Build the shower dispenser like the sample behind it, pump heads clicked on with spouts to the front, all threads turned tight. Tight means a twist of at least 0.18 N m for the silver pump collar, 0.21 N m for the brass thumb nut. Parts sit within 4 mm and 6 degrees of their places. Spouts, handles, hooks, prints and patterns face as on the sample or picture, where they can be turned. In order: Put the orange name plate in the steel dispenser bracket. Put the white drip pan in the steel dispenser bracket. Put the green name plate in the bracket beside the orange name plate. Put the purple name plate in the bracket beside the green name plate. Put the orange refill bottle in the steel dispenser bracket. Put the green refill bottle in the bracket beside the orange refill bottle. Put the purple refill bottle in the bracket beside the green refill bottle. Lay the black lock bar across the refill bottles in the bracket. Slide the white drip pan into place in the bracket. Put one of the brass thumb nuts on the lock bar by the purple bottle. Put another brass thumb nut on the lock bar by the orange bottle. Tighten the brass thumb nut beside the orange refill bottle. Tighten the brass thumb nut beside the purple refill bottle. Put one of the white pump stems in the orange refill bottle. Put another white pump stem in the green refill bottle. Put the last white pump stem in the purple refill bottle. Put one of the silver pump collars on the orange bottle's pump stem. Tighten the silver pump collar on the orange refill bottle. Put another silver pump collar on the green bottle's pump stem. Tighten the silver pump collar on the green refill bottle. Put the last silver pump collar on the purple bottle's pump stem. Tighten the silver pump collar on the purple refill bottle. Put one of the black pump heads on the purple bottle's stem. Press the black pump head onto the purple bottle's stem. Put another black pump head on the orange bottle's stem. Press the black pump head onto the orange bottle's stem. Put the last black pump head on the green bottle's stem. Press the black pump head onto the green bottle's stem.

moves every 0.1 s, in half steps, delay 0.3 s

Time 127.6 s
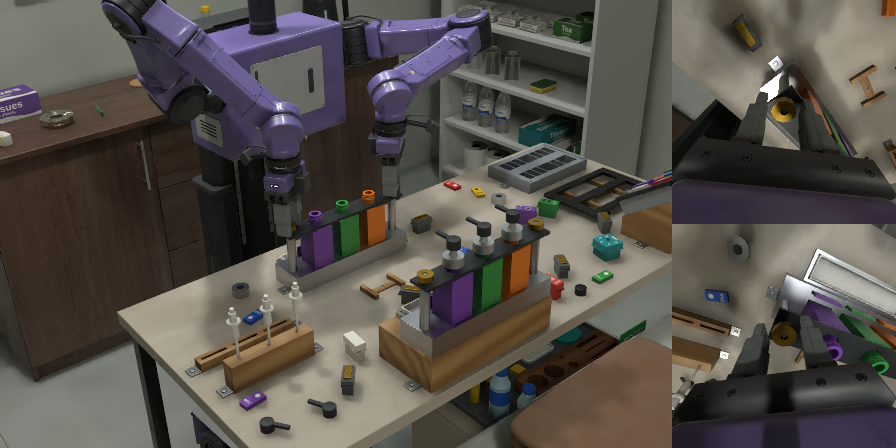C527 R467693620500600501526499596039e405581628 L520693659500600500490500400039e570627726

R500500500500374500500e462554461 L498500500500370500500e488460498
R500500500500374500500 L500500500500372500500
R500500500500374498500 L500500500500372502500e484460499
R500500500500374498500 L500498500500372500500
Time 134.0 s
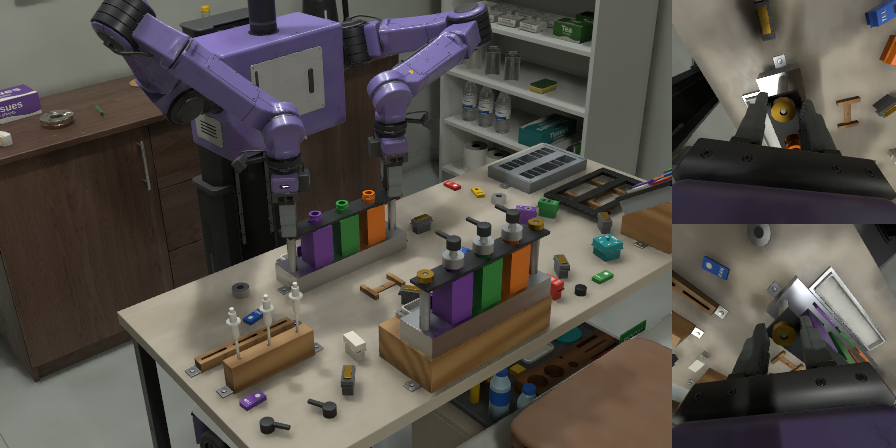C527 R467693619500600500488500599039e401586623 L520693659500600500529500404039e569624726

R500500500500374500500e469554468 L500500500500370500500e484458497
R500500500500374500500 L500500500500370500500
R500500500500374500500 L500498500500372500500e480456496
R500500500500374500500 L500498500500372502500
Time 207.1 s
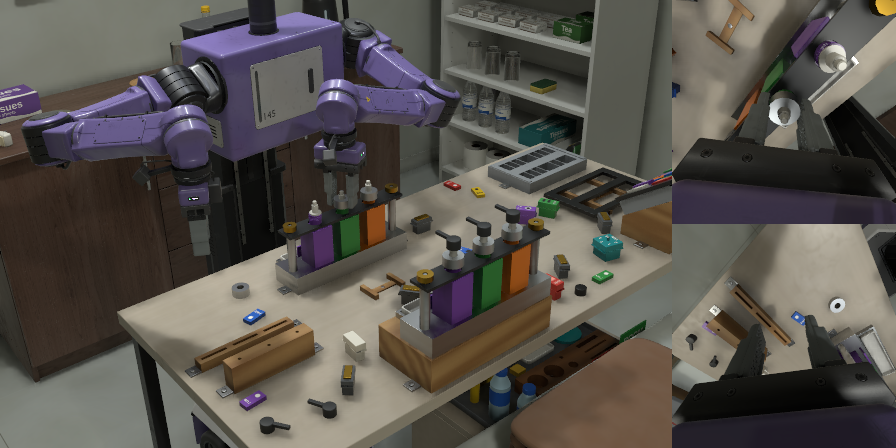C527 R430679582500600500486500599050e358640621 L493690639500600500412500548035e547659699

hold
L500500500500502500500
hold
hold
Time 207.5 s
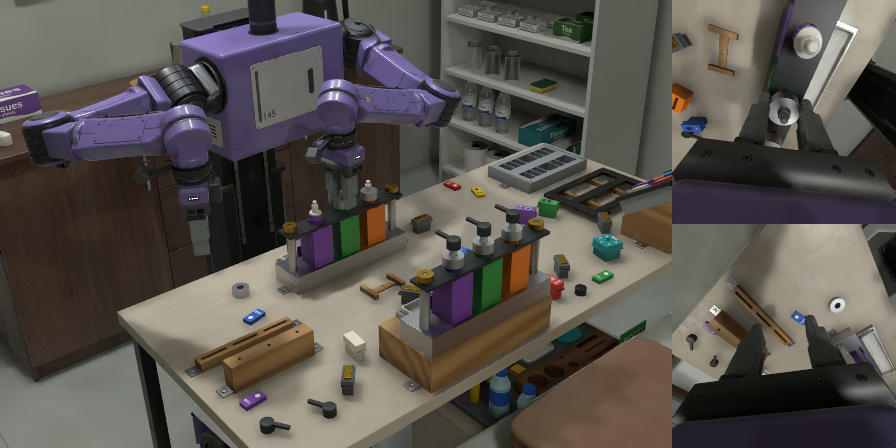C527 R430679582500600500486500599050e358639621 L493690639500600500430500572035e548659699

L500500500500456500512
L500500500500412500500e514466500
L502500500500378500500
L500500500500370500500e516452501
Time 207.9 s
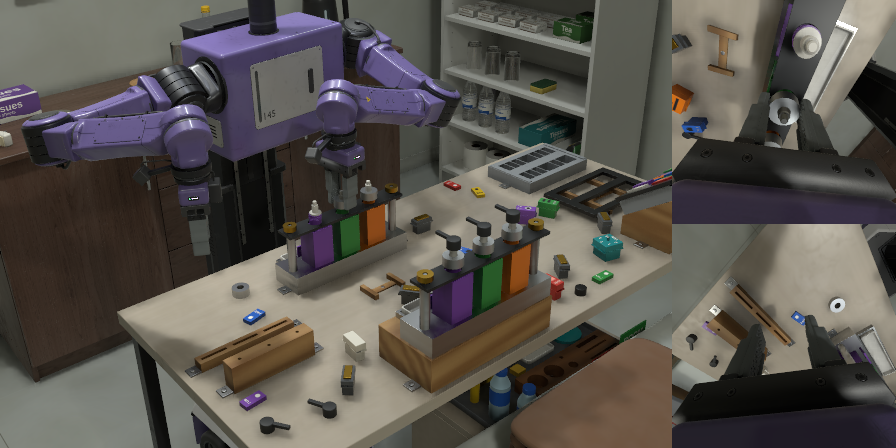C527 R430679582500600500486500599050e358639621 L493690639500600500430500572037e547659699

L500498500500370500500
L500498500500370500500e510454500
L500498500500370500500
L500500500500370500500e508450501
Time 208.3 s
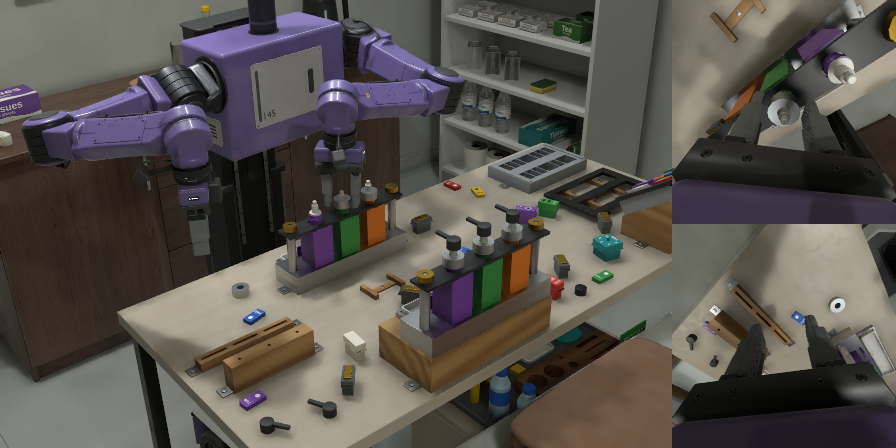C527 R430679582500600500486500599050e358639621 L493690639500600500400500510047e550652699

L500500500500370500500e506448501
L500500500500370500500e502452500
L500498500500370500500
L500498500500370500500e500452502
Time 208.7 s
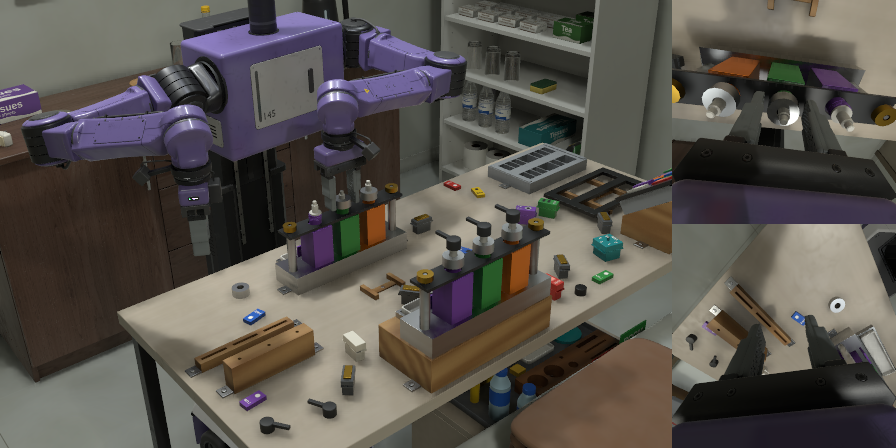C527 R430679582500600500486500599050e358639621 L493690639500600500423500436047e552643699

L502500502500370500500
L500500502500370500500e495452503
L500500500500370500500
L500498500500370500500e489450502
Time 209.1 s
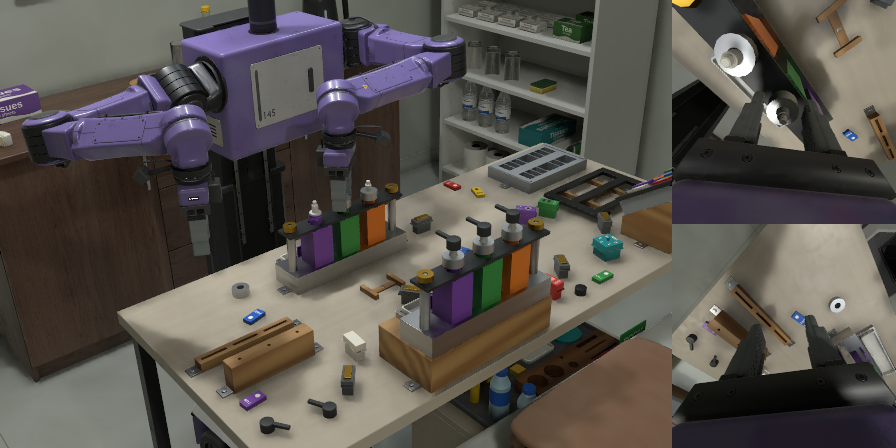C527 R430679582500600500486500599050e358639621 L493690639500600500491500400047e552634699

L500498500500368500500
L500500500500368500500e487452504
L500500500500370500500
L502500500500370500500e483452505
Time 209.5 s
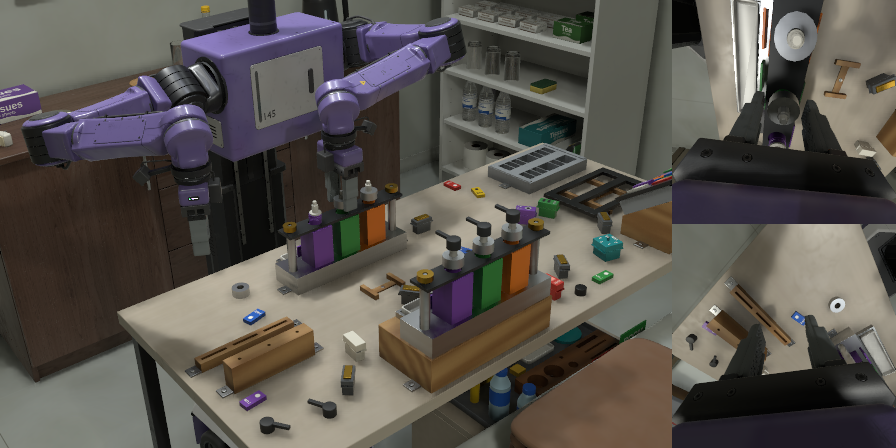C527 R430679582500600500486500599050e358640621 L493690639500600500565500424047e551624699

L500498500500370502500
L500500502500370502500e477450506
L500498500500370500500e471448505
L500500502500370500500
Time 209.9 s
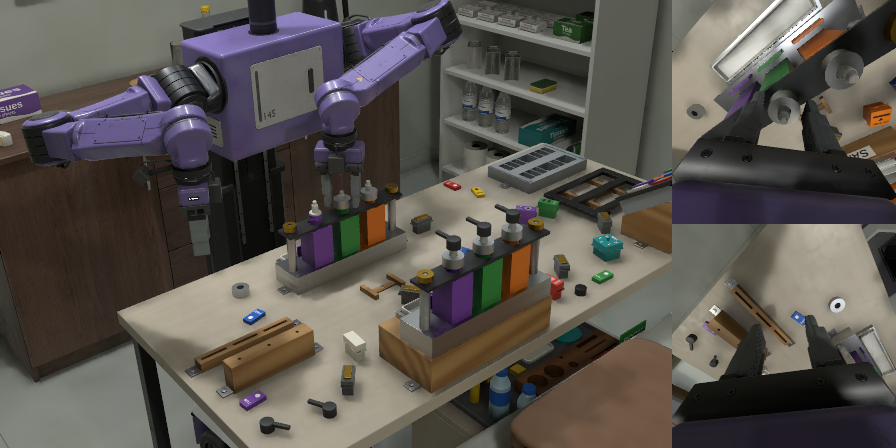C527 R430679582500600500486500599050e358639621 L493690639500600500600500493047e548615700

L500498500500370500500e462448505
L500500500500370500500
L500500500500370500500e459454505
L500500500500376500500
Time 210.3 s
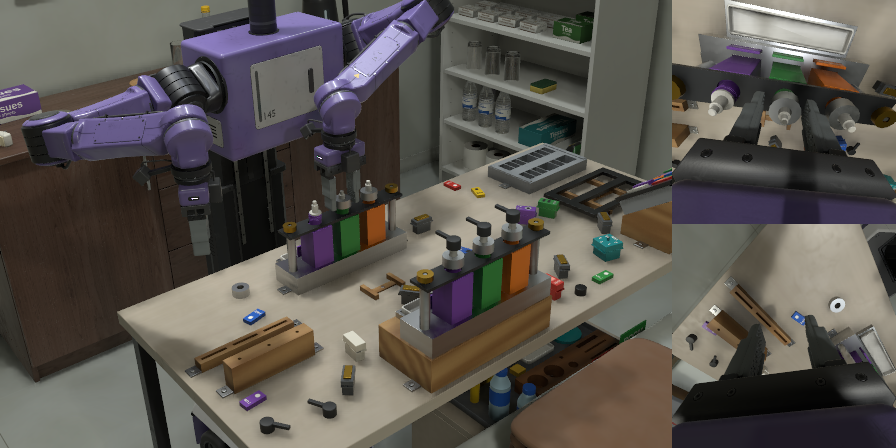C527 R430679582500600500486500599050e358639621 L493690639500600500575500566047e543606701

L500498500500414500500
L500498500500456500500
hold
hold
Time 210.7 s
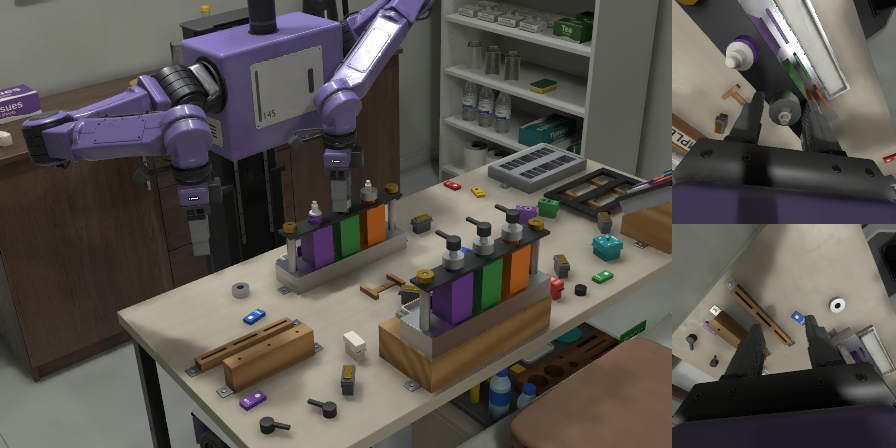C527 R430679582500600500486500599050e358639621 L493690639500600500508500600047e535597701

hold
L500502502500546500460e525520498
L500502502500592500460
L502502502500626500460e552550495
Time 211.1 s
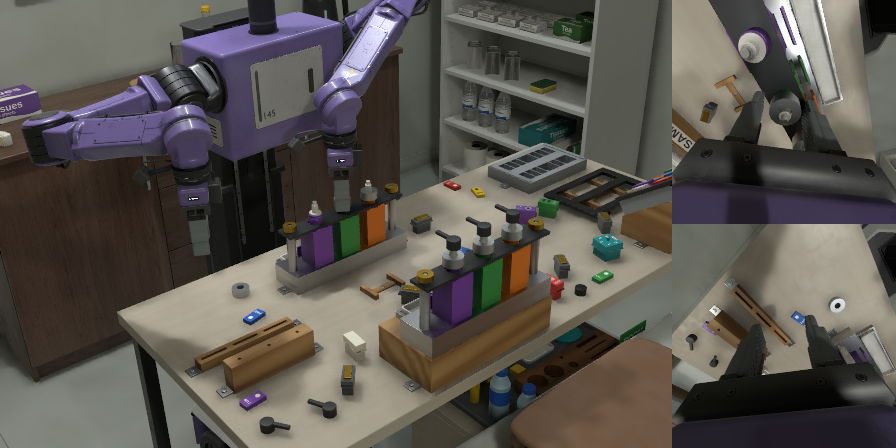C527 R430679582500600500486500599050e358639621 L493690639500600500497500600047e532595702

L502500500500632500490
L502500500500634500490e546558494
L500500498500634500490
L500500498500634500500e538560495
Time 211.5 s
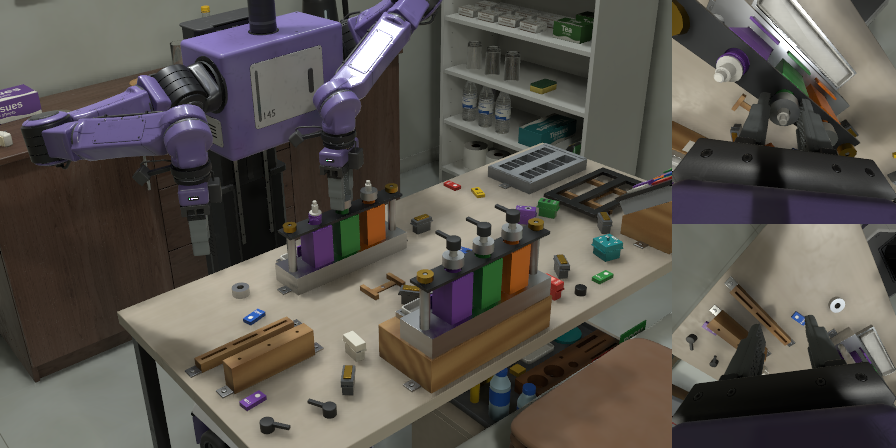C527 R430679582500600500486500599050e358639621 L493690639500600500547500588034e537600701

L502500498500634500500
L500500498498634500500e531558497
L500500498498634500500
L500500498498634500500e521558496
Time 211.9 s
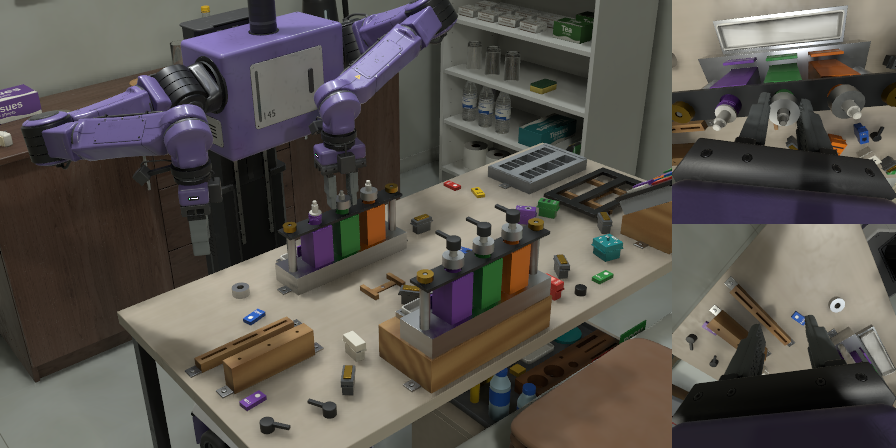C527 R430679582500600500486500599050e358639621 L493690639500600500597500526034e545609700

L500500500498634500500
L500500500500634500500e515556497
L500500500500634500500e514560499
L500500500500634500500
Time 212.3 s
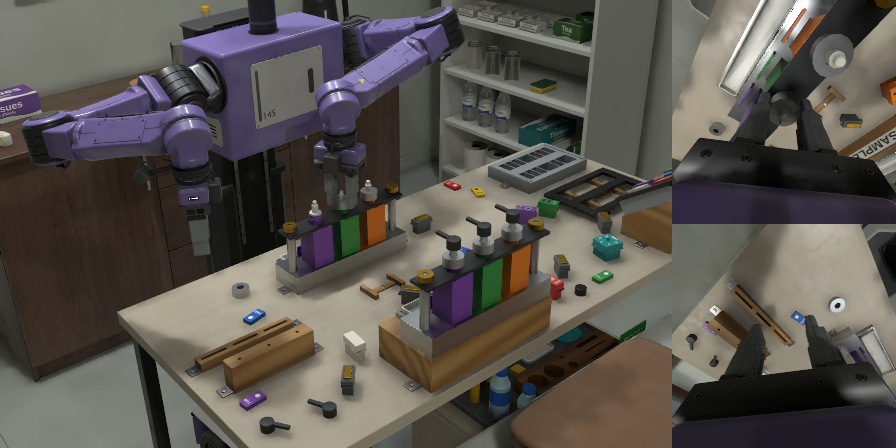C527 R430679582500600500486500599050e358639621 L493690639500600500585500448034e549619700

L500500500498634500500e507554497
L500500500498634500500
L498502500498634500500e503558496
L500502500500634500500
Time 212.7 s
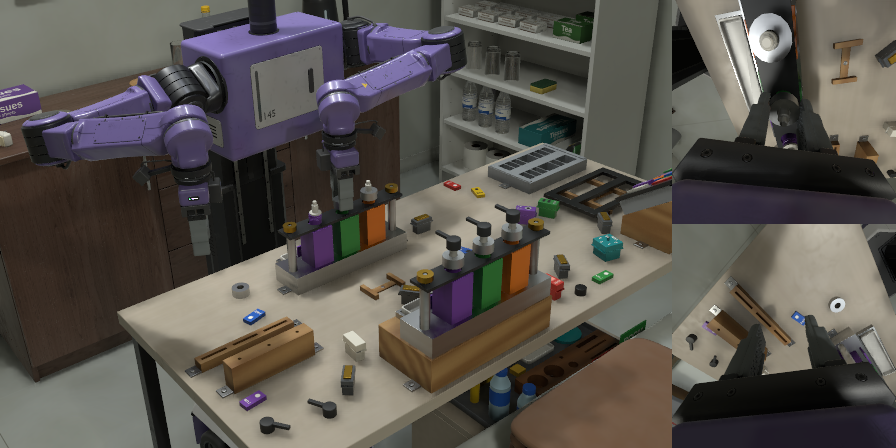C527 R430679582500600500486500599050e358639621 L494690639500600501521501402034e552629699

L500502500500634500500e496558497
L500500500500634500500
L500500500500634500500e492556499
L498502500500634500500
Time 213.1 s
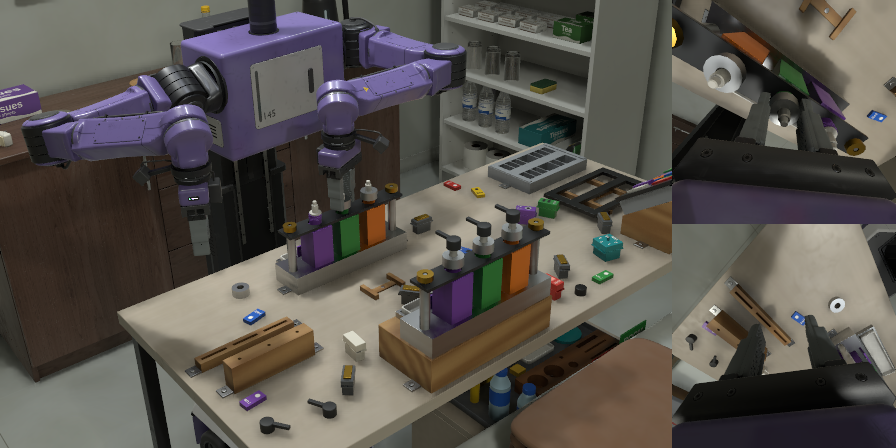C527 R430679582500600500486500599050e358639621 L493690639500600500443500418034e552638699

L500502500500634500500e488556500
L500502500500634500500
L500500500500626502500e489552504
L500500500500588500500
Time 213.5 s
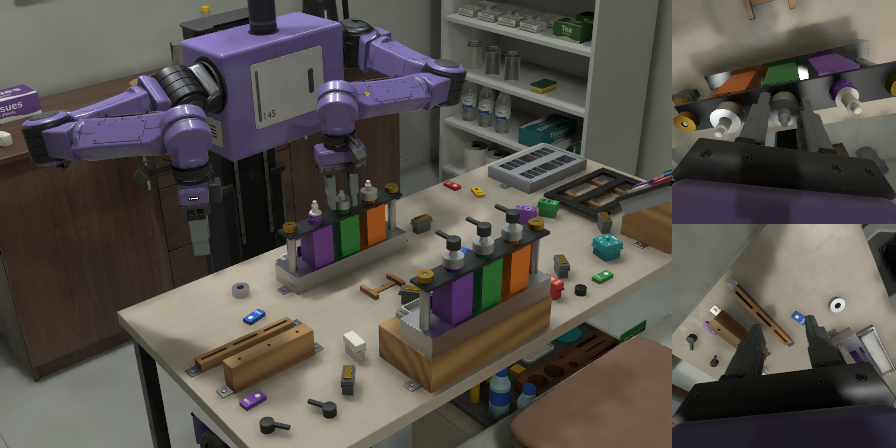C527 R430679582500600500486500599050e358639621 L493690639501600500401501485034e551647699

L500500500500546500500
hold
hold
hold
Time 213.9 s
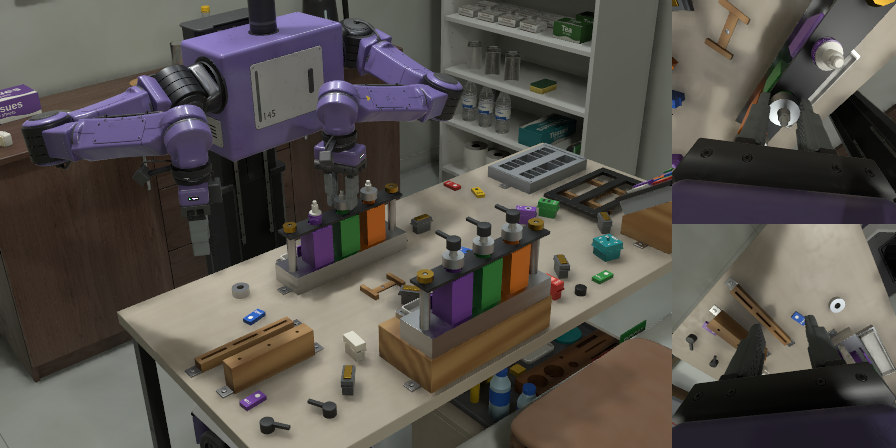C527 R430679582500600500486500599050e358639621 L493690639500600500413500550034e549655699

L500500502500454500513e506486501
L500500502500408500500
L500500500500374500500e514454500
L500500500500368500500
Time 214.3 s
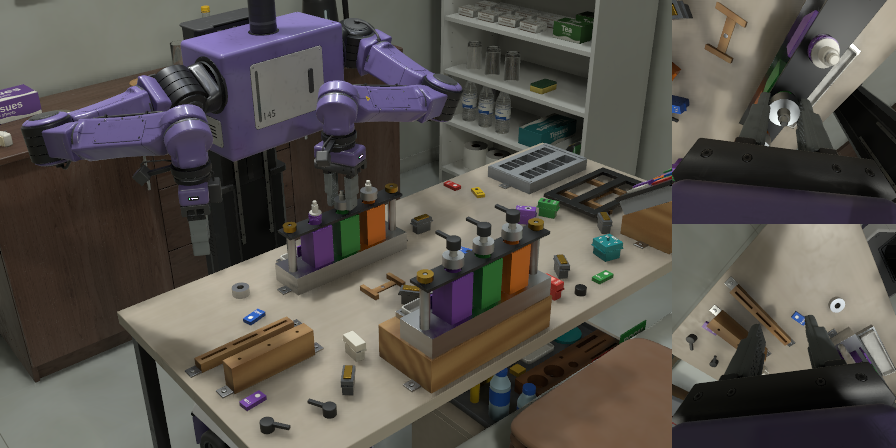C527 R430679582500600500486500599050e358639621 L493690639500600500414500552036e549656699

L502500500500366500500e512454502
L502500500498366500500
L500500500498366500500e509452504
L500498500500366500500
